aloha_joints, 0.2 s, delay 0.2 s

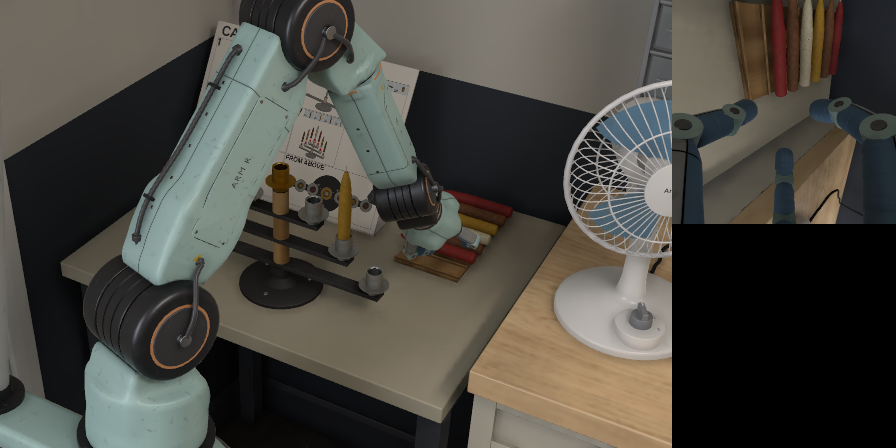R joints 19 23 122 -41 -25 59, 538 -133 111, 72 1 -69, 59 -53 61, 51, tips 0 -34 147, 29 16 147, -29 17 146. Torso joints 222. Base. Camera -771 -627 1039, 74 39 -55, 48 -88 2
[0.336, 0.403, 2.132, -0.715, -0.441, 1.035, 0.36, 0.000, -0.034, 0.147, 0.029, 0.016, 0.147, -0.029, 0.017, 0.146, 0.222, 0.000, 0.000, 0.000]

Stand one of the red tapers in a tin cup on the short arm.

[0.199, 0.445, 1.941, -0.509, -0.047, 0.754, 0.36, 0.000, -0.034, 0.147, 0.029, 0.017, 0.147, -0.029, 0.017, 0.146, 0.222, 0.000, 0.000, 0.000]
